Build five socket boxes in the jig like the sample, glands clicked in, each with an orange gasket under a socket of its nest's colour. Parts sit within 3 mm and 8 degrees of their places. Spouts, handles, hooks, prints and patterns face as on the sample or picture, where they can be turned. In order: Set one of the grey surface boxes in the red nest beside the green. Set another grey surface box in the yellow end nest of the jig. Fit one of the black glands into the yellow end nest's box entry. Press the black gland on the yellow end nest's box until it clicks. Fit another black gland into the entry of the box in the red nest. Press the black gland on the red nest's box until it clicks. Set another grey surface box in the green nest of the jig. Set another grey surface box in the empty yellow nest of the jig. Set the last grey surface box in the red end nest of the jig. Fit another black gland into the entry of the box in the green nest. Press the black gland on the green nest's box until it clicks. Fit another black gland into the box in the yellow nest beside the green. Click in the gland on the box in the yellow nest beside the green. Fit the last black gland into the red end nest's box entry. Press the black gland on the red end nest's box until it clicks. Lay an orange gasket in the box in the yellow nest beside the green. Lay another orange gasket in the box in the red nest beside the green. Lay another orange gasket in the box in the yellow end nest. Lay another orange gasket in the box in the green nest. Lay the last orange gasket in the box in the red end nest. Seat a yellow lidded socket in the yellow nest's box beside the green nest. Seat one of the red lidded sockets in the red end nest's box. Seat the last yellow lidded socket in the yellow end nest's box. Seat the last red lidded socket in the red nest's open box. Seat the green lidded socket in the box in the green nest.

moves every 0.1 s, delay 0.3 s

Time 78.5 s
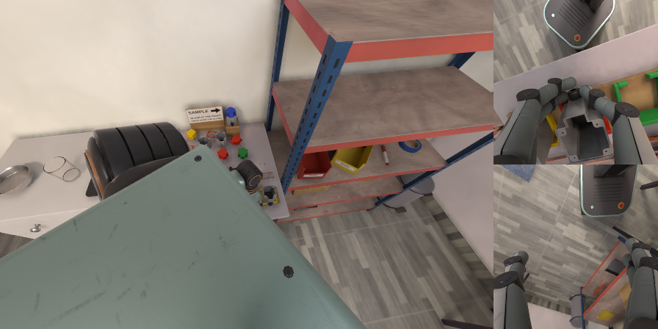C557 R565672204501600500437500578126t500425646i512574647m488574647e509609147 L502687316502599485403506523008t500513645i512494644m488482647e436623280 E551557

Lt500511501i500487502m500492500
Lt500512500i500487502m500496500
Lt500510500i500489502m500499500
Lt500507499i500493501
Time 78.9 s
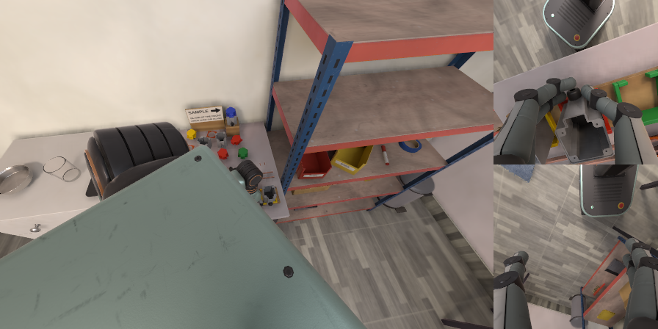C557 R565672204501600500437500578126t500425646i512574647m488574647e509609147 L502687316502599485403506524018t500519646i512489644m488478647e436623280 E551557

L499499500500499501500t500505500i500496501
L499499497500495501500
L500500492500491501500t500500501
L499500487501485502500t500496501
